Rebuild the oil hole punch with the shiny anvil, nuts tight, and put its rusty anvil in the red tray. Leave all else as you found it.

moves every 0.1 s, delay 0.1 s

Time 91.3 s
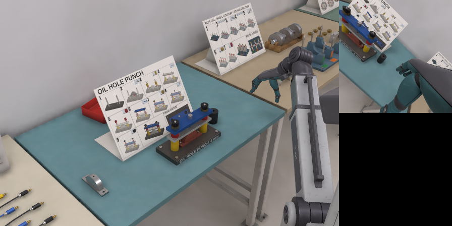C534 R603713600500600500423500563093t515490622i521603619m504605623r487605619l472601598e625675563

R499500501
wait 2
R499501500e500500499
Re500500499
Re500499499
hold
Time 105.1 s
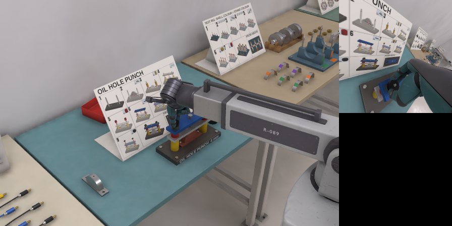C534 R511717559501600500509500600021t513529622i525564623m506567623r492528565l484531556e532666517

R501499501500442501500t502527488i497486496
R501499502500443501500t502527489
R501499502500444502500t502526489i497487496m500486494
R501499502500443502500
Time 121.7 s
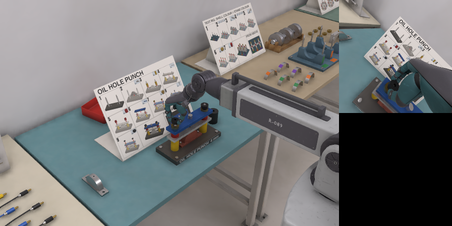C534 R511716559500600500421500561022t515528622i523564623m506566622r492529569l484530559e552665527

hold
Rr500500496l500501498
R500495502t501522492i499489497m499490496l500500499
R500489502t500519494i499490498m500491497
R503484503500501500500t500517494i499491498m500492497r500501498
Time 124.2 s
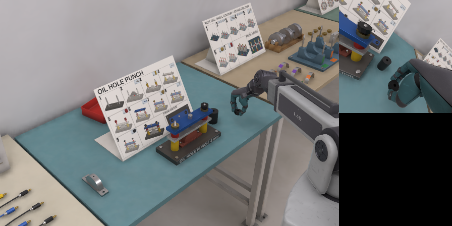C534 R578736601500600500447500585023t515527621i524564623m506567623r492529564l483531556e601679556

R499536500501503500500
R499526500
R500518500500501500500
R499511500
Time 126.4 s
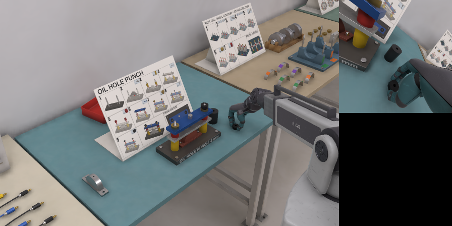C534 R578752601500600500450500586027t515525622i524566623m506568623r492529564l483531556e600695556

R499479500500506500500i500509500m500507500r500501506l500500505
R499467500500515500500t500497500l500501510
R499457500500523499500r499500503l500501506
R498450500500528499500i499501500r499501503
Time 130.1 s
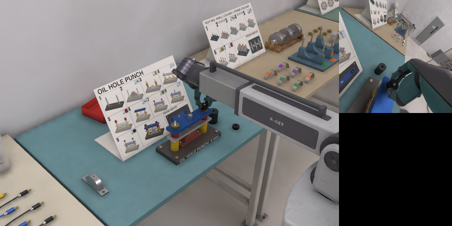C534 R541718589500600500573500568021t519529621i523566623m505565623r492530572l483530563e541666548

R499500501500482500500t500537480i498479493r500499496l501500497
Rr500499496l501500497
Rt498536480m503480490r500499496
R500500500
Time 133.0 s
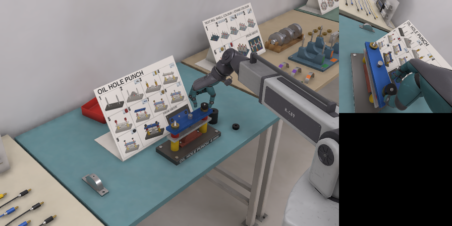C534 R538718591500600500401500511045t517511623i524571623m505571623r493529566l483531558e575667568

R487502513500508500500t497514497i500501500l500500507
R485501506500508500500t500515497i500501500r500501503l500502508
R485500500500508501500t503514498r500501503
R487499495500508501500t505510499r500501503l500501505
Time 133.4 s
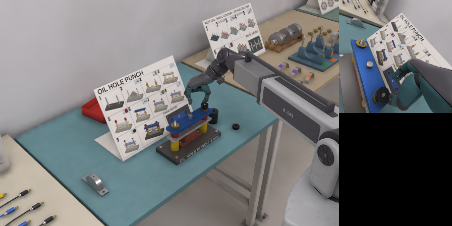C534 R533718595500600500402500521036t511522621i524573623m506573623r492530573l482531567e571667570

R490500491500508500500t505504500r499501503
R495500488500508500500t501496501l500501502
R499500488500508500500t500494502r500500502
R504500489500507500500
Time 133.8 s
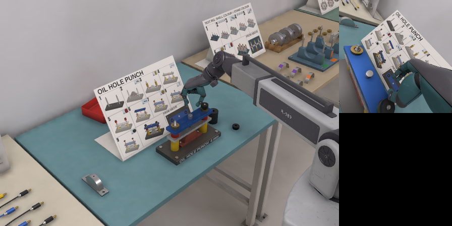C534 R530718590500600500406500534031t515527621i524573623m506573623r491532578l481532570e568667562

R507500491500507500500t500495501
R511501495500507500500t500495501
R513501500500507500500t499495501
R515501507500508500500t498494501
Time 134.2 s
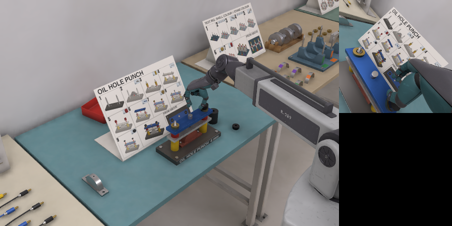C534 R533718588500600500409500542032t518525621i524573623m506573623r492532578l481533570e570667558

R514501512500508500500t496493501
R511501516500507499500t493494500
R508501520500507499500t488495500
R503501521501507500500t487500500
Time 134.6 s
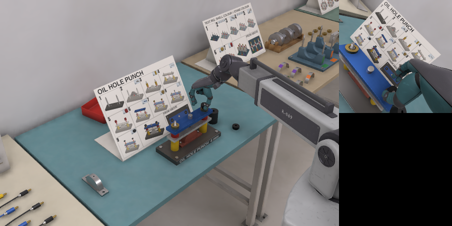C534 R537718591500600500415500552044t525514623i524573623m506573623r492532578l481533570e573667557

R496500520501507500500t486509499
R490500515500507500500t489514497
R486500509500507500500t496515497
R486500501500507500500t501510498
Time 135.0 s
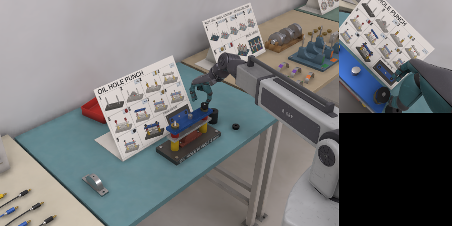C534 R536718598500600500421500561039t508519621i524573623m506573623r492532578l481533570e572667561

R488500496501508500500t505504500
R490500492501508500500t506499501
R493500490500507500500t507497502
R498501487500507500500t507495502
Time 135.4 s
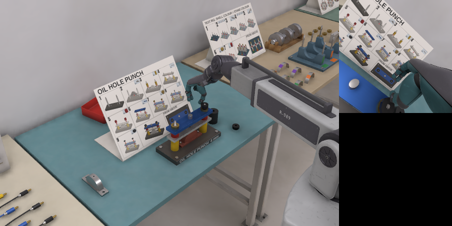C534 R532718596500600500428500569031t510527620i524573623m506573623r492532578l481533570e566666558

R503501487500508500500t506493502
R509501490500508500500t504492502
R512501495500507500500t502492502
R515500500500507500500t500495501
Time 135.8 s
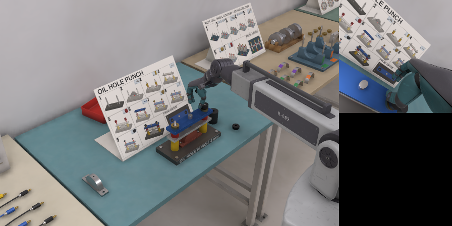C534 R534718591500600500436500577036t518522622i524573623m506573623r492532578l481533570e566666551

R516500505500508500500t498496500
R516500510500508499500t495497500
R514501514500507499500t491500499
R509501517500507500500
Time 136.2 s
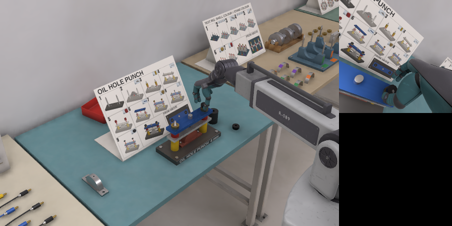C534 R539718593500600500445500583046t524512623i524573623m506573623r492532578l481533570e569666550

R503500518500507500500t489511498
R496500517500507500500t492515498
R491500513500507500500t498515498
R487500507500508500500t502512498
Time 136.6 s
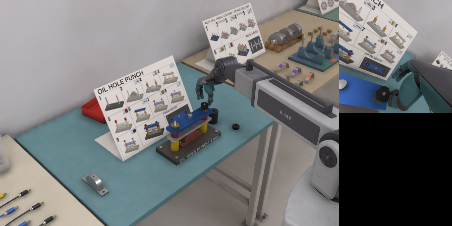C534 R541718599500600500454500589039t509519622i524573623m506573623r492532578l481533570e569666554

R486500502501508499500t504507499
R487500497501508499500t505503500
R489500493500507500500t504498501
R493501490500507500500t504494501
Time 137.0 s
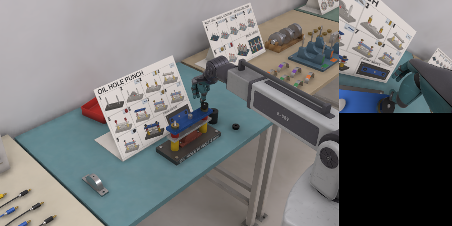C534 R535717599500600500465500594029t513529620i524573623m506573623r492532578l481533570e561666553

R497501489500507500500t503493502
R503500488500508500500t502492502
R509500489500508500500t500491502
R514501493500507500500t498491501
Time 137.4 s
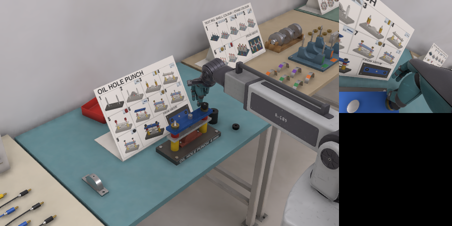C534 R536717594500600500476500597032t519525622i524573623m506573623r492532578l481533570e560666547

R516501496500507500500t496492501
R514500492t493493501
R509499487t490497500
R504499489t492501499
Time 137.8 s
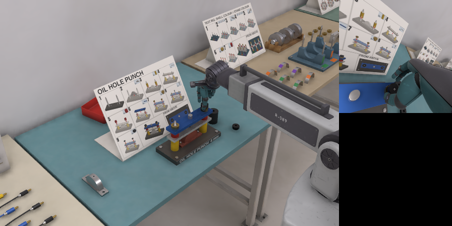C534 R541717591500600501482499598041t517517623i524573623m506573623r492532578l481533570e562666544

Rt499504499
Rt502505499
Rt502504500
R499500502
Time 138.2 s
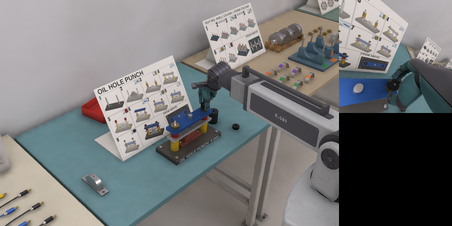C534 R541717589500600501482499598037t514521622i524573623m506573623r492532578l481533570e564666541

R498501509
R498502516
R503501516
R509501513t501505499
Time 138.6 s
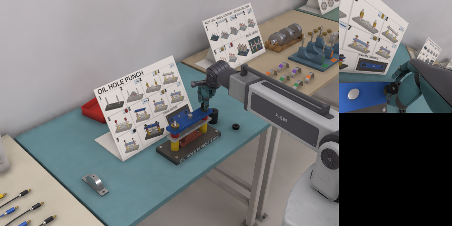C534 R541717592500600500482500598043t515515623i524573623m506573623r492532578l481533570e563666544

R510501514t499511499
R507501517500500500500t499515498
R500501518t500517498
R493501515t504517497
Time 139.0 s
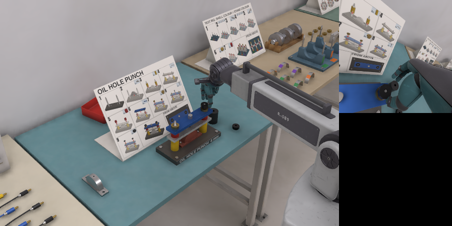C534 R544717598500600500482500598039t511519622i524573623m506573623r492532578l481533570e565666550

R487500510t506513498
R484500505t506507499
R484500499t503499500
R485500495t499493501
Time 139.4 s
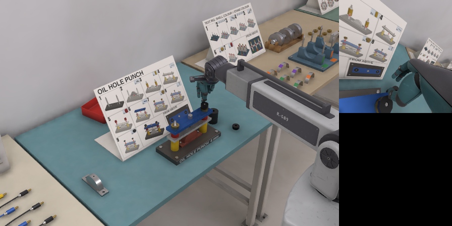C534 R538717601500600500482500598028t517530620i524573623m506573623r492532578l481533570e560666553

R488500490t498492501
R494500488t499494501
R501500487t499495501
R506500488
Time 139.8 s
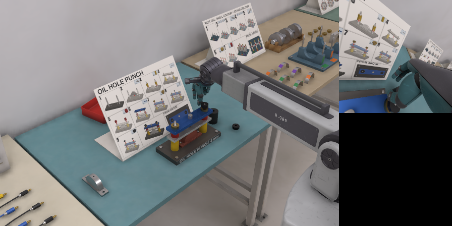C534 R535717596500600500482500598032t518526621i524573623m506573623r492532578l481533570e558666548

R511501491t497493502
R516501495t495493502
R518501501t492493501
R518500507t488496500
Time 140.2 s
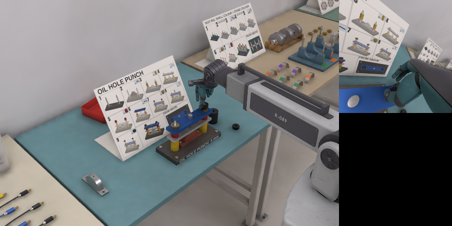C534 R539717593499600500482500598038t524520623i524573623m506573623r492532578l481533570e561666546

R515500513t486502499
R509501516t488510499
R500501517t494513498
R493500515t500512498
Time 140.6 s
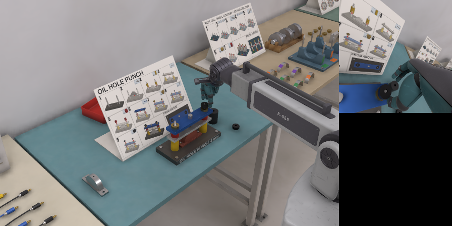C534 R544717597500600500482500598042t509516622i524573623m506573623r492532578l481533570e565666549

R488500510t504506499
R485500505t506503500
R484500499t507500501
R484500494t508498501
